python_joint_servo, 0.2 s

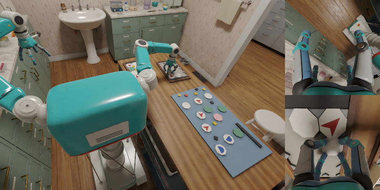R joints 95 30 117 88 85 80 41, 342 -648 32, -1 0 -100, 76 65 0, 43, tips 0 -27 123, 29 0 123, 0 30 123, -30 0 123. L joints 119 66 -92 83 -61 97 -49, 499 282 273, 0 0 -100, 0 -100 0, 126, tips 0 73 123, 73 0 123, 0 -73 123, -73 0 123. Torso joints 340. Base. Camera -433 13 768, 60 -32 -74, -41 -91 6
right.servo_j([1.651, 0.526, 2.036, 1.541, 1.484, 1.402, 0.722])
right.gripper.move(0.043)
right.move_thumb(0.000, -0.027, 0.123)
right.move_index(0.029, 0.000, 0.123)
right.move_middle(0.000, 0.030, 0.123)
right.move_ring(-0.030, 0.000, 0.123)
left.servo_j([2.078, 1.152, -1.614, 1.450, -1.073, 1.698, -0.863])
left.gripper.move(0.126)
left.move_thumb(0.000, 0.073, 0.123)
left.move_index(0.073, 0.000, 0.123)
left.move_middle(0.000, -0.073, 0.123)
left.move_ring(-0.073, 0.000, 0.123)
torso.move(0.340)
base.move(0.000, 0.000, 0.000)

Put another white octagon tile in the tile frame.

right.gripper.move(0.053)
right.move_thumb(0.000, -0.035, 0.123)
right.move_index(0.034, 0.000, 0.123)
right.move_middle(0.000, 0.034, 0.123)
right.move_ring(-0.034, 0.000, 0.123)
